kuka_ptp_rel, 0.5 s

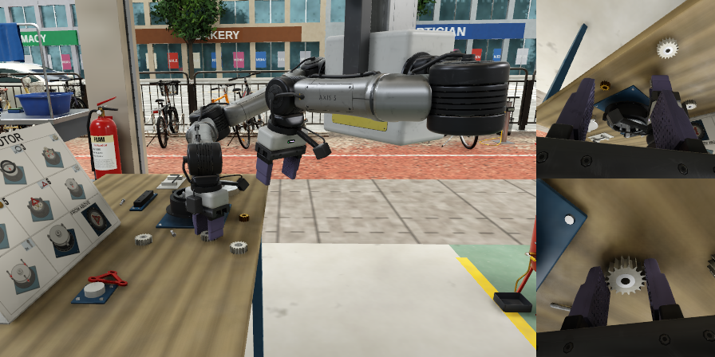R joints 69 17 -86 85 70 -87 51, 530 -21 21, 0 0 -100, -30 96 0, 38. L joints 89 42 -92 124 89 -74 -3, 420 103 170, 2 -25 -97, 100 9 0, 60. Torso joints 335. Base. Camera 880 806 399, -51 -82 -27, -85 53 -1

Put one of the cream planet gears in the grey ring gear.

R: PTP_REL {A1 1.76, A2 1.10, A3 1.34, A4 2.46, A5 1.60, A6 -2.36, A7 0.29}
R: GRIP(0.3)
L: PTP_REL {A1 0.00, A2 -0.07, A3 0.01, A4 -0.07, A5 -0.01, A6 0.01, A7 -0.01}
